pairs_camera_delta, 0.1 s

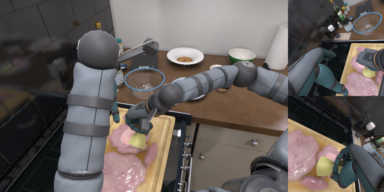R -19 125 630, 5 77 64, -85 -30 43, 0, tips 18 35 106, 19 51 108, 6 45 65, -10 42 57, -21 41 52. L -95 21 473, 5 77 64, 48 54 -69, 96, tips 15 12 123, 21 -106 124, 4 -106 125, -13 -107 122, -28 -104 102. Camera 594, -5 -77 -64

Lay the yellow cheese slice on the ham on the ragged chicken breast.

R: position x=-1 y=+3 z=+3 grip=+1 thumb thumb_x=+0 thumb_y=+5 thumb_z=-2 index index_x=+1 index_y=-4 index_z=-3 middle middle_x=+0 middle_y=+0 middle_z=+0 ring ring_x=+0 ring_y=+0 ring_z=+0 little little_x=+0 little_y=+0 little_z=+0 | L: position x=+0 y=+0 z=+0 rotation rx=+0.0 ry=-0.1 rz=+0.0
